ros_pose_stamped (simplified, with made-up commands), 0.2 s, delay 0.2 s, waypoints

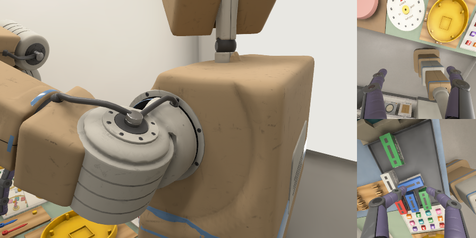R 339 -558 166, 6 -1 -100, -81 58 -6, 41, tips 0 -29 146, 0 28 146. L 368 180 339, 0 0 -100, 0 -100 0, 126, tips 0 75 146, 0 -74 147. Base. Camera -154 455 636, 49 -82 -29, -86 -50 -3
right_pose: {position: {x: 0.3385, y: -0.5577, z: 0.1661}, orientation: {x: -0.457, y: 0.889, z: -0.018, w: 0.025}}
right_gripper: {position: 0.0411}
right_thumb: {thumb_x: 0.0000, thumb_y: -0.0292, thumb_z: 0.1462}
right_index: {index_x: 0.0000, index_y: 0.0285, index_z: 0.1464}
left_pose: {position: {x: 0.3676, y: 0.1797, z: 0.3387}, orientation: {x: -1.000, y: 0.000, z: 0.001, w: 0.001}}
left_gripper: {position: 0.1261}
left_thumb: {thumb_x: 0.0000, thumb_y: 0.0746, thumb_z: 0.1460}
left_index: {index_x: 0.0000, index_y: -0.0741, index_z: 0.1465}
base: {forward: 0.0000, left: 0.0000, turn_left: 0.000}

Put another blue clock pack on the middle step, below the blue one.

right_pose: {position: {x: 0.3546, y: -0.5431, z: 0.1519}, orientation: {x: -0.203, y: 0.979, z: -0.019, w: 0.013}}
right_gripper: {position: 0.0416}
right_thumb: {thumb_x: 0.0000, thumb_y: -0.0293, thumb_z: 0.1462}
right_index: {index_x: 0.0000, index_y: 0.0281, index_z: 0.1463}
left_pose: {position: {x: 0.3675, y: 0.1788, z: 0.3389}, orientation: {x: -1.000, y: 0.000, z: 0.001, w: 0.000}}
base: {forward: 0.0000, left: 0.0001, turn_left: 0.000}
